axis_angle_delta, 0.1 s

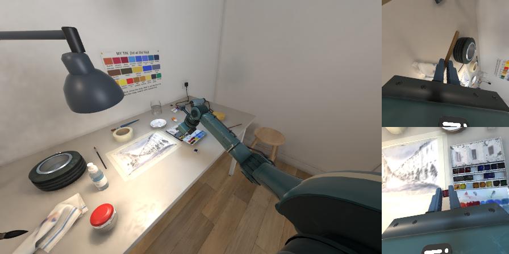R 647 -222 66, 49 30 -82, 50 -86 -1, 17. L 395 395 147, 71 -2 -70, 64 -39 66, 8. Base. Head -25 33. Camera 110 -38 485, 76 -36 -55, -43 -90 0

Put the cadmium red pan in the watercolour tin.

right position: 0.6 -2.8 0.1; rotation: 0.00 0.00 -1.00 3.0; gripper: 0.0
left gripper: 0.0
base: 0.0 0.0 0.0
